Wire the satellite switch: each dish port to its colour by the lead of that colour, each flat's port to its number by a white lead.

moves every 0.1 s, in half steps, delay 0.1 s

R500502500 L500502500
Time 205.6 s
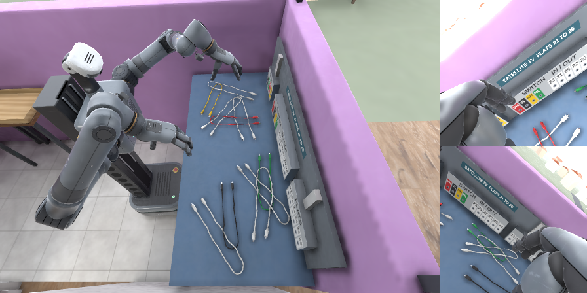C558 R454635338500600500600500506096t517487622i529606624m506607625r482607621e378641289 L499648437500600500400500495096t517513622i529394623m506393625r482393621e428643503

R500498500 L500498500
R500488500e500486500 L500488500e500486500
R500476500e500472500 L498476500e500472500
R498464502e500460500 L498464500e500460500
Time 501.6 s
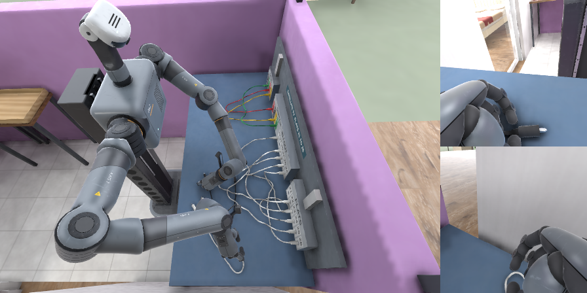C558 R508711276539591512513508401006t517531608i525562609m506544575r487540566e422611268 L471745353480591536579493561006t518469608i525438609m506456575r487460567e476667422

hold
L500506502t499500501
Lt498500501
Lt499499501i500503500
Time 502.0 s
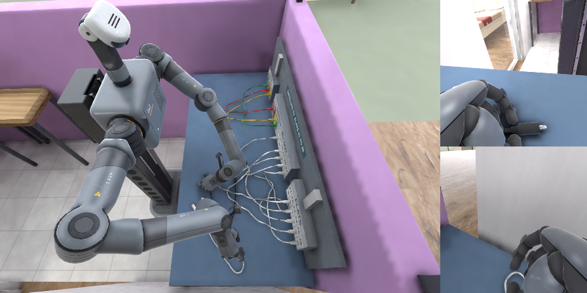C558 R508711276539591512513508401006t517531608i525562609m506544575r487540566e422611268 L471746353480591536580493560005t518469607i525438609m506456575r487460567e475667421

Lt499497501i500505500
hold
Lt499497501i499505500
Li500505500
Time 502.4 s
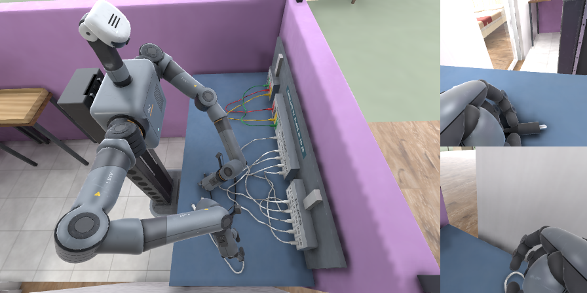C558 R508711276539591512513508401006t517531608i525562609m506544575r487540566e422611268 L471746353480591536579493560001t518467607i525443609m506456575r487460567e475667421

L498506500t499498501i500505500
Lt499497501i500499500
Lt500496499i500505497m500500499r500500499
Lt500490496i499511493m500500497r500500497
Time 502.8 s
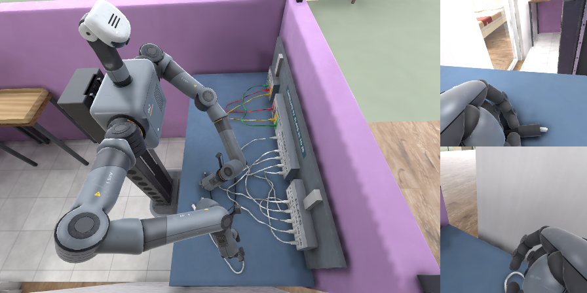C558 R508711276539591512513508401006t517531608i525562609m506544575r487540566e422611268 L471746353480591536579493560000t518466607i525445609m506456575r487460567e475667421

Lt501486493i499515490
L498502500i499514491m500500497r500500497
L495486503m500500497r500500497
L492466513m500500497r500500497
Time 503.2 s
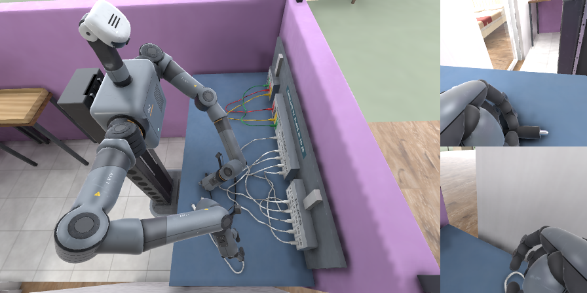C558 R508711276539591513513508401006t517531608i525562609m506544575r487540566e422611268 L471745353480591536580493560000t517464606i524448608m506456571r487460563e475667421

L480454543t503490496i499510494m500500497r500500497
L468452575500502500500t503492497i499508495m500500497r500500497
L462460597500508500500t503490496i499510494m500500497
L465468603502516498500t504488495i499511493m500500497r500499498
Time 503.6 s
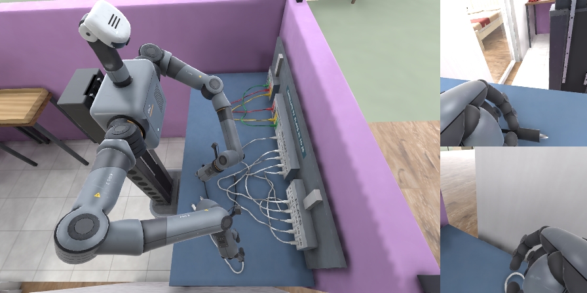C558 R508711275539591513513508401006t517531608i525562609m506544575r487540566e422611268 L466736364482591536580493559000t515464606i524449608m506456567r487460559e482662435

L468474606504520499500t504487494i499513492m500500497
L472478607506520499500t504485493i499514490m500499498r500499499
L478482608508520499500r500499499
L482484610508522499500r500499499
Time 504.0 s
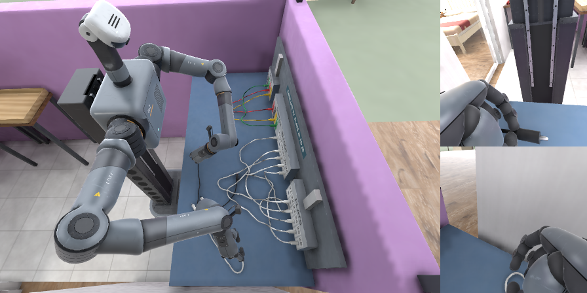C558 R508711275539591513513508401006t517531608i525562609m506544575r487540566e422611268 L460730387489591541587489547000t515464607i524449609m506456564r487459558e486655454

L485484611508522499500i499514490r500499499
L489486612511524498500
L493488613513524498500
L497488613513524496500
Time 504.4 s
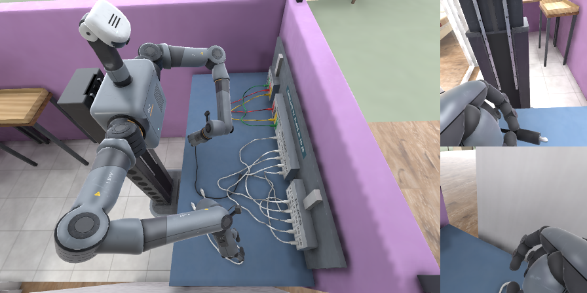C558 R508711276539591513513508401006t517531608i525562609m506544575r487540566e422611268 L457726411498588547594485531000t514463606i524449609m506455564r486458557e486647469

L504490613513524496500
L507490613513526496500
L511492614513526494500
L516492613511526494500
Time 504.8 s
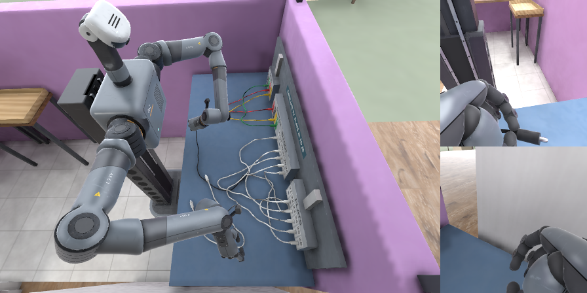C558 R508711276539591513513508401006t517531608i525562609m506544575r487540566e422611268 L459723435510584553597480513000t514463606i524449609m506455564r486458557e482638482

L522492610509528494500
L529494609507528493500
L533496608505528495500
L539494607503530494500
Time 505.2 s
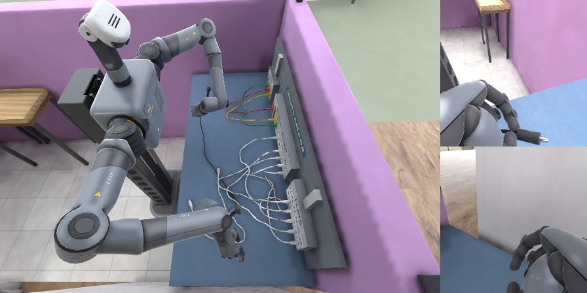C558 R508711276539591513513508401006t517531608i525562609m506544575r487540566e422611268 L464721459525580554596475492000t514463606i524449609m506455564r486458557e475628494

L546496604499530496500
L550496601496530497500
L555498598494530499500e433460541
L562498595492532501500
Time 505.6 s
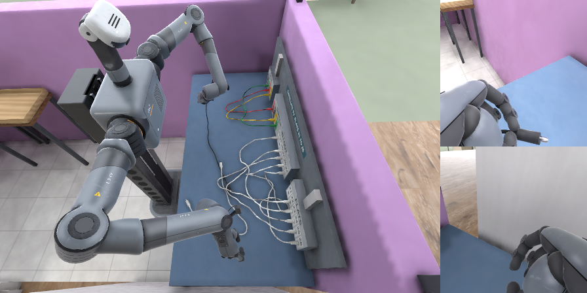C558 R508711276539591513513508401006t517531608i525562609m506544575r487540566e422611268 L475720480538581545592472472000t514463606i524449609m506455564r486458557e461619505

L571498590491532502500
L574500585489532504500
L579500580489532506500
L582502574489532506500
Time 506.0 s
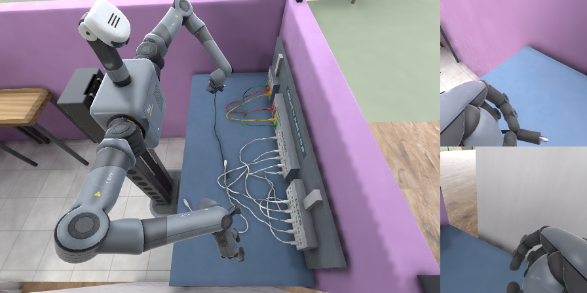C558 R508711276539591513513508401006t517531608i525562609m506544575r487540566e422610268 L490720499545585528584471454000t514463606i524449609m506455564r486458557e448613512

L589504567489532506500
L594506564489532506500
L597506557491532506500
L599508549491530504500e537510485
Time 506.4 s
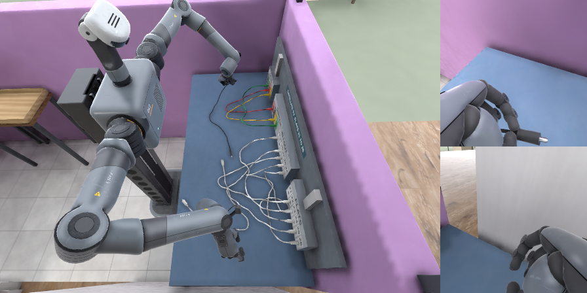C558 R508711276539591513513508401006t517531608i525562609m506544575r487540566e422610268 L510720513545589510573470438000t514463606i524450609m506455564r486458557e446614513

L603510539493528505500
L606510532495526503500
L607516524496524501500
L605520515496520499500
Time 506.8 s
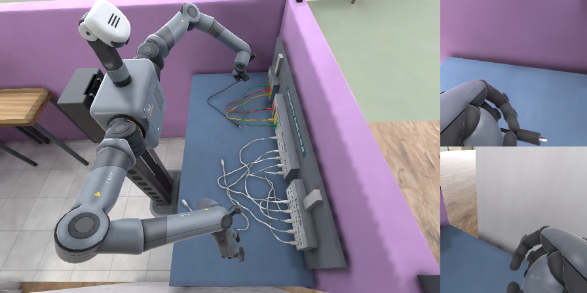C558 R508711276539591513513508401006t517531608i525562609m506544575r487540566e422610268 L532722521542591497560470426000t514463606i524450609m506455564r486458557e456618509

L585522504
L562522495498504498500
L532516492
L509506496
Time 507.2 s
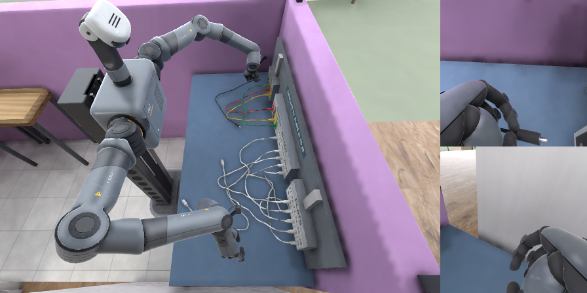C558 R509711276539591512513508401006t517531608i525562609m506544575r487540566e422610268 L549726521542590492554468423000t514463606i524450609m506455564r486458557e467628501

Lt505487494i499513491r500499500
Lt504492497i499509495m500500499
Lt504494498i499507496
hold
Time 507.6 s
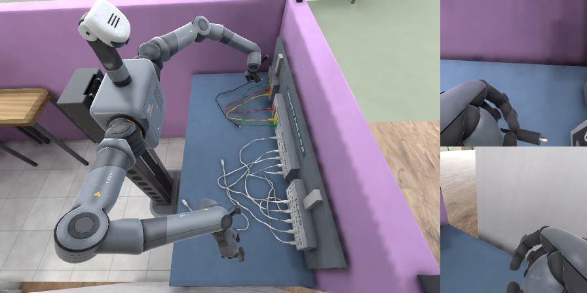C558 R508711276539591513513508401006t517531608i525562609m506544575r487540566e422610268 L549726521543590492554468423000t514464607i524449609m506455563r486457557e468629501

Lt504493497
L496502499 B501500500
L490502500 B504500500
L484502499 B508500500
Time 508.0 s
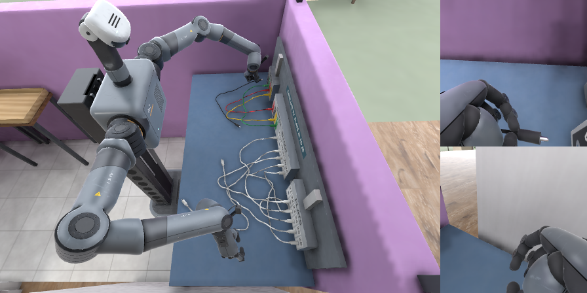C558 R509711276539591513513508401006t517531608i525562609m506544575r487540566e422610268 L549726521543590492554468423000t514464607i524449609m506455563r486457557e468629501

L480504498 B511500500
L478504500 B513500500
L476504500 B513500500
L473502501 B513500500
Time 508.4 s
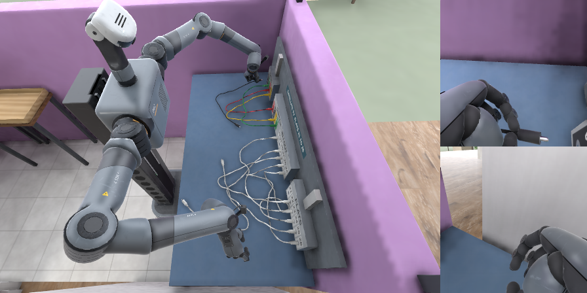C558 R514711276539591513513508401006t517531608i525562609m506544575r487540566e427610268 L549726521543590493554468422000t514464607i524449609m506455563r486457557e470626503

L476500500 B511500500
L482500501 B509500500
L488502500 B506500500
hold
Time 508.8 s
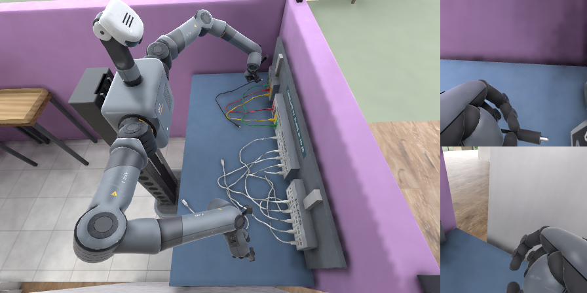C558 R518711276539591513513508401006t517531608i525562609m506544575r487540566e431610269 L549726521543590492554468423000t514464607i524449609m506455563r486457557e471624506

hold
hold
L524502500499502508500
L549504501495504513500
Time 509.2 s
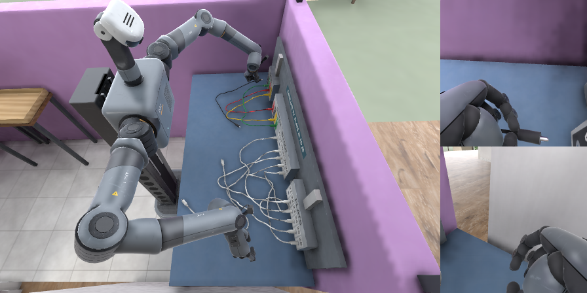C558 R518711276539591513513508401006t517531608i525562609m506544575r487540566e432610269 L549726521542590492555468423000t514464607i524449609m506455563r486457557e472624506

L541514499
L516520501t504491496i499509494m500500501
L502514500500500500500t504489495i499510493
L498506500t504493497i500507495
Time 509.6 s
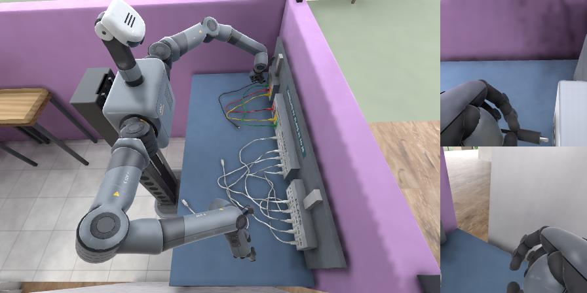C558 R519711276539591513513508401006t517531608i525562609m506544575r487540566e432610269 L556729521537592490555470422000t514464607i524449609m506455563r486457557e478630501

hold
hold
L502504500
hold
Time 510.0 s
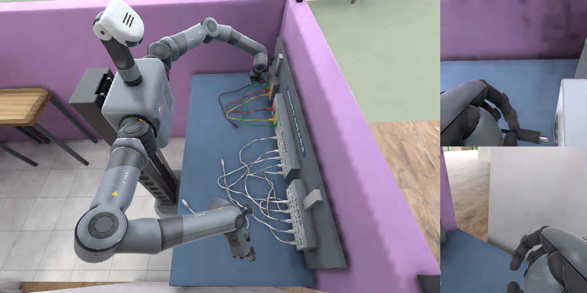C558 R518711276539591513513508401006t517531608i525562609m506544575r487540566e432610269 L556729521537592490555469422000t514464607i524449609m506455564r486457557e478631501

hold
L502498500
L504496501
L508498499
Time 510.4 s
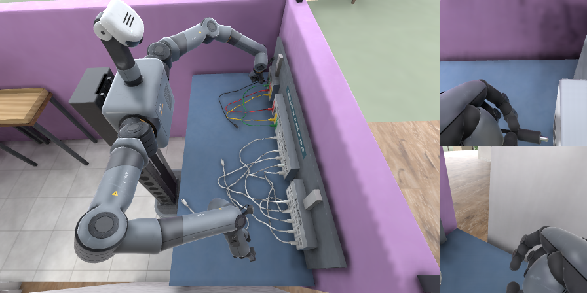C558 R518711276539591513513508401006t517531608i525562609m506544575r487540566e432610269 L556729521537592490555469422000t514464607i524449609m506455564r486457557e478631501

L510500500
L510502500
L508502499
L508500499501500496500t504492497i499508495
